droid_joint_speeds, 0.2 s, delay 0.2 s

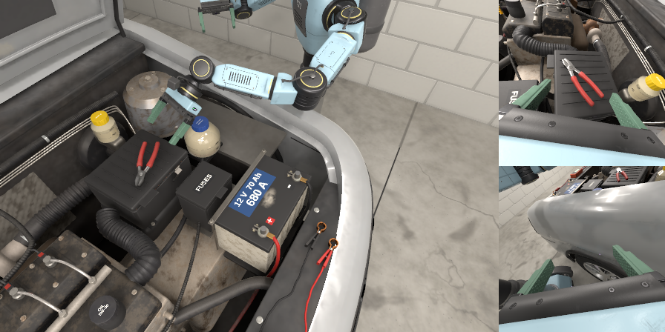R joints 46 31 -25 115 -88 84 -22, 414 -64 951, 5 84 -55, 100 -9 -5, 110. L joints 78 48 -70 77 -146 68 61, 677 432 923, 72 38 -59, 47 -89 0, 110. Torso joints 147. Camera 585 1103 1550, -15 -60 -79, -97 25 0

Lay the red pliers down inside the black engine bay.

[0.00, 0.00, 0.00, -0.01, 0.00, 0.00, -0.01, 0.00, -0.01, -0.21, -0.03, -0.32, -0.15, 0.02, 0.14, 0.00, 0.000]
